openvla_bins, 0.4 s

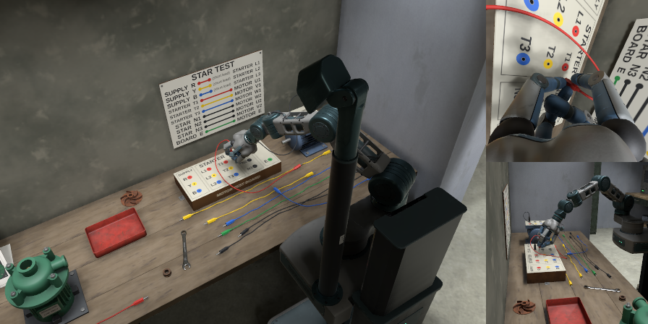R -36 -37 1733, -41 34 85, -1 -93 36, 0, tips 0 -15 157, 24 0 160, 0 -23 99, 1 0 147. Base. Camera 2006, -7 -74 -67

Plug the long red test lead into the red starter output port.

113 131 132 125 130 126 0 128 128 128 128 128 128 128 128 128 128 128 128 128 128 128
